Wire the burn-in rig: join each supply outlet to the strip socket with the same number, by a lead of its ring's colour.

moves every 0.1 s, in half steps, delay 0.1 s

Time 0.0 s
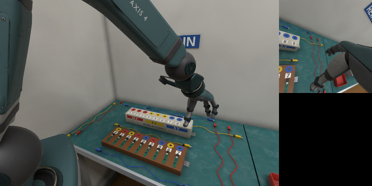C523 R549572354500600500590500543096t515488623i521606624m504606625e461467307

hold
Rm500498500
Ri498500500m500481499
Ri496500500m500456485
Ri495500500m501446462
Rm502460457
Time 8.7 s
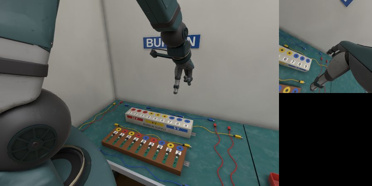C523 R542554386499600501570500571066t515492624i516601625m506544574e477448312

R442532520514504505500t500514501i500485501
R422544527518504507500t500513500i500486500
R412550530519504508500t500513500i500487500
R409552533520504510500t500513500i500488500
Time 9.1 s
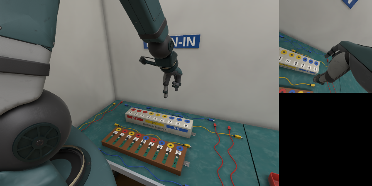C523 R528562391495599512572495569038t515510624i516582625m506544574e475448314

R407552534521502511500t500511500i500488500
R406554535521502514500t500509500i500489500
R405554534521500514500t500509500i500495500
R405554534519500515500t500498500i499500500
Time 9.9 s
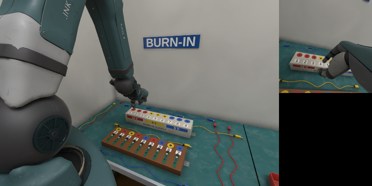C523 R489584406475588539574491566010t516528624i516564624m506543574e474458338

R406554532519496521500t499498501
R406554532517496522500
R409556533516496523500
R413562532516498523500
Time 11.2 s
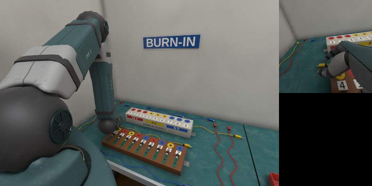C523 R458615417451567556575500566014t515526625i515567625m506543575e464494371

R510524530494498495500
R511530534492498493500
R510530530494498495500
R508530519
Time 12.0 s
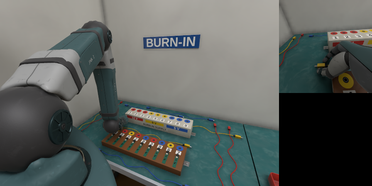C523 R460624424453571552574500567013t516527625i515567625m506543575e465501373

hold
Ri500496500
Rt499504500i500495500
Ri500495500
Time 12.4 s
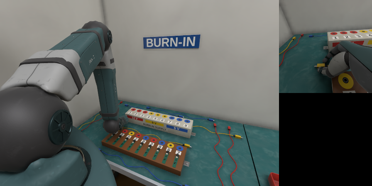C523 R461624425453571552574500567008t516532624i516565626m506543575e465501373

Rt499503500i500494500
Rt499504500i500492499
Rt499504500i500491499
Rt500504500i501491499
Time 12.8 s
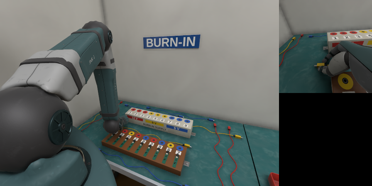C523 R461624425453571552574499567003t516535625i515562626m506543575e466501373

Rt499505500i501491499
Rt500503499i501493498
Rt500507497i502488496m500500498
Rt500512495i502484494m500500497
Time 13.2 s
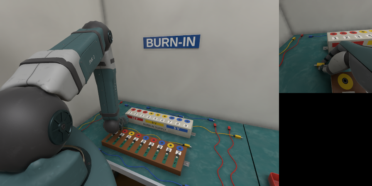C523 R461624425453571552574500567001t516536625i516560627m506543575e465501373

Rt500514495i502484494m500500497
R497502500495496496500m500500497
R497496500491492492500m500500497
R497488500488488484500m500500497
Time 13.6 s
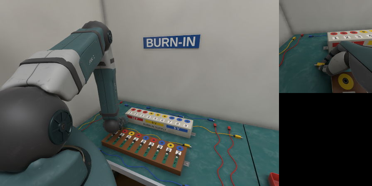C523 R461624425454573550573499568000t516537624i516558626m506544571e465499372

R497480502485482481500t500511497i502487496m500500497
R498476504483480478500t500507498i501492498m500500497
R498476504482478476500i501493498m500500497
R496476505481478479500m500500497
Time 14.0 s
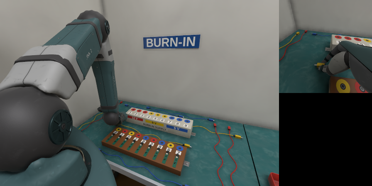C523 R460621425460584536564498577000t516536625i516558626m506544567e465491369

R496476505481478479500m500501498
R498478504484478482500
R498484501489484486500
R498492501494490492500
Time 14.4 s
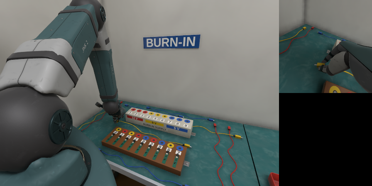C523 R460616425468593519550500586001t516536625i516558626m506545565e464484365

hold
hold
hold
R500478503500496497500t501509497i502491497
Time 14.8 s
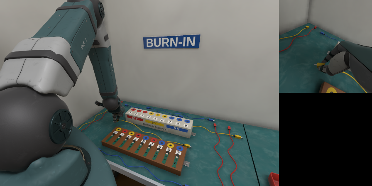C523 R460616425470594517548500588001t516536625i516558626m506545565e464483365

R499452508501494494500t501510497m500500499
R500422513503490490500
R499402516504486489500
R498390517505484486500m500500499
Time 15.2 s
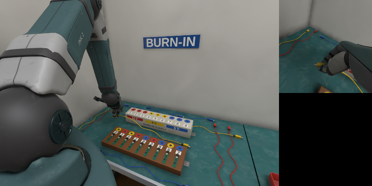C523 R460604427474595516543496590001t516536625i516558626m506545564e463472357

R496388518505484486500
R496388518505484486500
R496388518505484486500
R498388517505484486500
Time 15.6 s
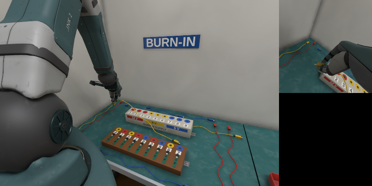C523 R460580431482597517531489594001t516536625i516558626m507545563e461459342

R499388518505486486500
R498388520505486486500
R498388520503484485500
R496388518503484485500
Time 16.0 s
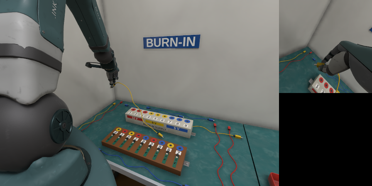C523 R460557435490598519519483597001t516536625i516558626m507545563e460452329

R495390519505484486500
R488394530505482484500
R476404541507478482500
R457432559508474481500
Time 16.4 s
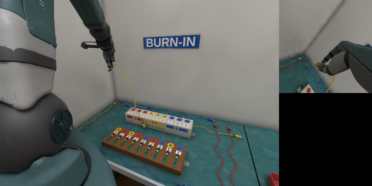C523 R459534440499598521504479598001t516536625i516558626m507545563e459449322

R441464571508472478500
R430496580508472481500t501511497i501490497
R426520580508472484500t501513496i501488496
R429536578509474483500t501515495i501486495
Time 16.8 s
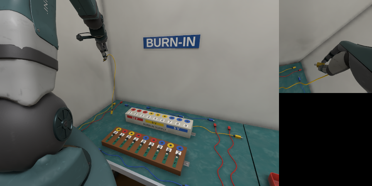C523 R447528455508596527482475595000t516536625i516558626m507545563e456454334

R443548567511476481500t501516494i502484494
R490560530511484481500t501518493i503482493
R541568491510492480500t502519493i504481493
R576566464509498483500t501516494i503483494
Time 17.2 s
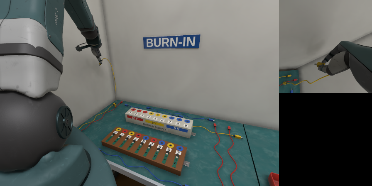C523 R441538466517592535464473589000t517537624i516558626m507545563e454460343

R584560455508502484500t500510496i501489496m500500499
R586560454507502482500t500509497i499490497
R586558454507504482500i501491497
R588558454505504484500
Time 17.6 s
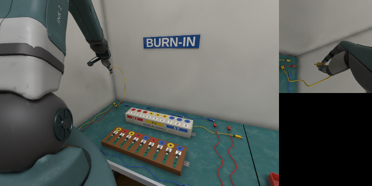C523 R458551457529587540461472588000t516536624i516559626m507545562e459459341

R588558454504506482500
R588558454504506482500
R588558454504506482500
R588558454501506482500
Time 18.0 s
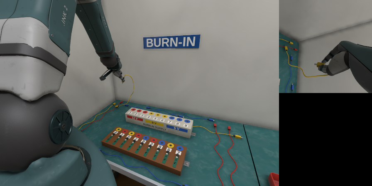C523 R477563448541581542461474588000t516536624i516558626m507545562e464460343

R588558457501508482500
R588558457501508482500
R588558454502508480500
R590560453501508482500
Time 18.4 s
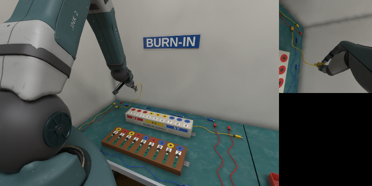C523 R495575438553574540462478590000t516536624i516558626m507545562e472465348

R585562457501508482500
R564572468500506487500
R538582481499504493500
R517574492
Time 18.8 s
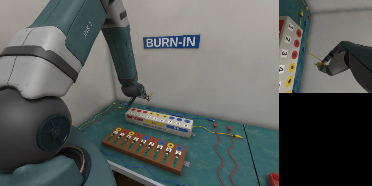C523 R510589431563568538465482592000t516536624i516558626m507545562e480476356

R508556497
R502528499
R499508498500500500500
hold
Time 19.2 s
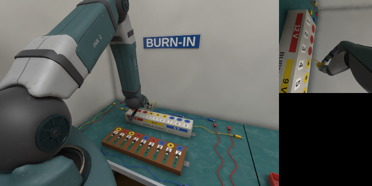C523 R511599430564567537465482592000t516536624i516558626m507545562e482482360

hold
hold
hold
R500508500498496494500
R500516500497494490500
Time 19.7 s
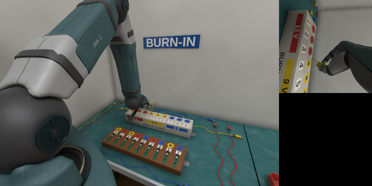C523 R511599430564567537465482592000t516536624i516558626m507545562e482482360

R498522501
R500522500500498497500
R500518500
R500514500
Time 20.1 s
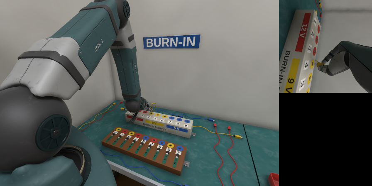C523 R511603430566565538462485591000t516536624i516558626m507545562e483486362

R499510498
R500508497
R502508499t502511496i502489496
Rt502513496i502487496
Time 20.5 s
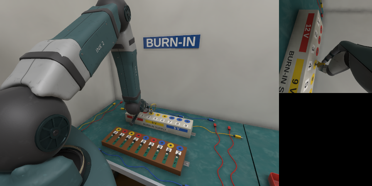C523 R511605430566564539462485591000t515537624i516559626m507545562e483487363

Rt503514495i503485495
Rt503516495i503483494
Rt504520492i504478491m500500501
R502508499t504525489i504472487
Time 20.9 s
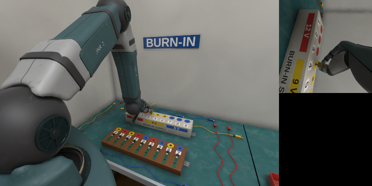C523 R511605430566564539462485591000t515538624i517559626m507545562e483487363

R503512498t505525489i501471486
R504512495t508523490i497471486
R504510495t512523490i502472487
R503510498t514523490m500500499
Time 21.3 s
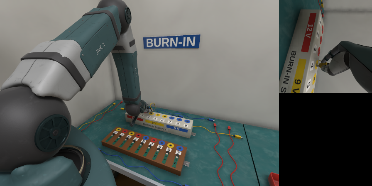C523 R511606430566564539462485591000t509541623i517559626m507545563e483488364

hold
R504508499498500501500t515523489
hold
Rt516524489i505472487
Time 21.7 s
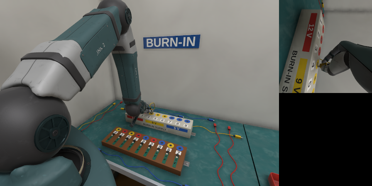C523 R512607430566564538462485591000t509540623i516559626m507545562e483489364

R500504500
R500490500
R500474500t499522491i505473488
R498466501t495524489i505471486
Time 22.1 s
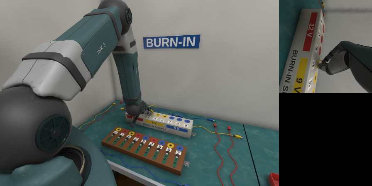C523 R512605430566564538462485591000t525540623i516558626m507545562e483487363

R498468501t493518493i504477490
R500480500t493511496i503484494
R502492499t493510497i501485495
Rt497512496
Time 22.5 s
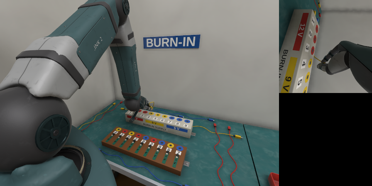C523 R511600430566565538462485591000t520537624i517558626m507545562e482483360

Rt500513495
hold
R502498499500502503500
R503498500502508516500t501512496i502487496
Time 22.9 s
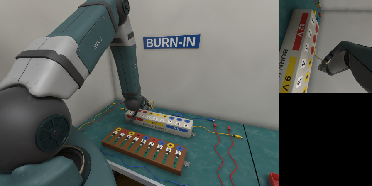C523 R511600430566565538462485591000t518537624i516558626m507545562e482482360

R502498503502516529500i502488496
R502500503501518534500t502511496i502489496
R501498504501520534500
R500500503503520536500t501510497i502490497
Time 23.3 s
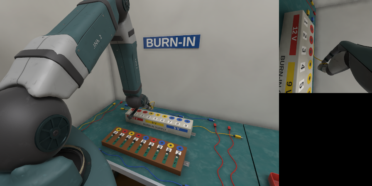C523 R511600430556577532476478595000t520537624i516558626m507545562e482480359

R501500502502520532500
R501504502502512519500i501490497
R501508502
R500514500
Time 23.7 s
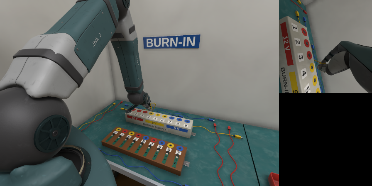C523 R511601430544585528491473596000t520537624i516559626m507545562e483480358

R500518500
R499518498
R499514498
R499510498
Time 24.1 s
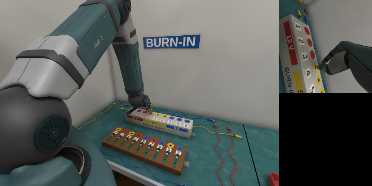C523 R511605430544585528491473596000t520537624i516559626m507545562e484483360

R500508500
R502506499
Rt501511496i502488496
Rt501513496i502486496
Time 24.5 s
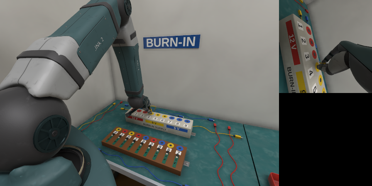C523 R511606430544585528491473596000t520537624i516559626m507545562e484484360

Rt501514495i502485495
R500502500498500501500t501517493i503482493
R490492497501502507500t502518493i504480492
R481480495505506514500
